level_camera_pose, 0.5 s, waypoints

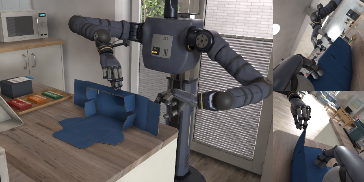R -80 355 1114, 4 99 -12, 38 -13 -92, 43, tips 16 18 124, 24 76 125, 7 76 125, -10 41 66, -21 39 59. L 106 407 990, -73 68 3, 63 69 -35, 33, tips 15 -23 124, 24 -70 125, 6 -71 125, -10 -41 66, -22 -40 59. Base. Camera 1379, 1 32 95, 100 -2 0
R480589528504599488538487408043t500500500i500500500m500500500r500500500l500500500 L526602498427568503563569465033t500500500i500500500m500500500r500500500l500500500 B500500500

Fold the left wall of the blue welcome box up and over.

R480593528505599487538486408042t504501501i500500499 L512602488429570504567569472033
